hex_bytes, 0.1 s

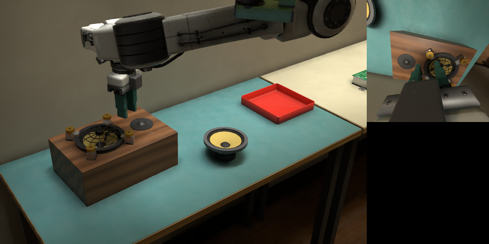R -155 628 1116, 0 100 0, -48 0 -88, 34. Base. Camera 1650, 0 51 86, 100 0 0

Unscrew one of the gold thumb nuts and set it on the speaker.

81B81E8A2800800800A22800800800
